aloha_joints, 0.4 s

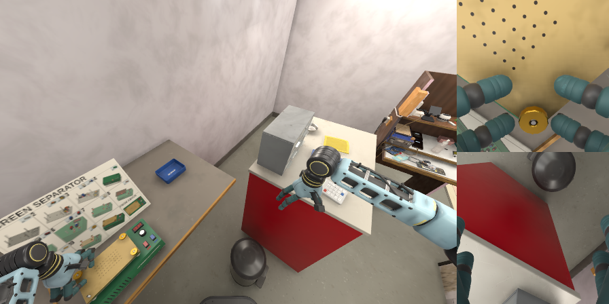R joints 47 61 -56 116 70 -94 -42, 418 -257 255, 0 0 -100, 0 100 0, 112, tips 19 -66 131, 19 66 131, -19 66 131, -19 -66 131. L joints -28 21 40 103 38 -94 -25, 230 501 94, 1 -9 -100, -100 -9 0, 29, tips 19 23 109, 19 -22 109, -19 -23 109, -19 23 109. Torso joints 920. Base. Head 0 43. Camera 135 0 776, 73 0 -68, 0 -100 0
[-0.491, 0.372, 0.700, 1.790, 0.662, -1.634, -0.438, 0.26, 0.019, 0.023, 0.109, 0.019, -0.022, 0.109, -0.019, -0.023, 0.109, -0.019, 0.023, 0.109, 0.817, 1.064, -0.973, 2.017, 1.225, -1.638, -0.738, 1.00, 0.019, -0.066, 0.131, 0.019, 0.066, 0.131, -0.019, 0.066, 0.131, -0.019, -0.066, 0.131, 0.920, 0.000, 0.000, 0.000, 0.000, 0.751]

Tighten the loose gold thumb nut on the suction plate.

[-0.282, 0.162, 0.852, 1.793, 0.404, -1.676, 0.388, 0.26, 0.019, 0.022, 0.109, 0.019, -0.022, 0.109, -0.019, -0.023, 0.109, -0.019, 0.022, 0.109, 0.817, 1.064, -0.973, 2.017, 1.226, -1.638, -0.738, 1.00, 0.019, -0.066, 0.131, 0.019, 0.066, 0.131, -0.019, 0.066, 0.131, -0.019, -0.066, 0.131, 0.920, 0.000, 0.000, 0.000, -0.001, 0.751]
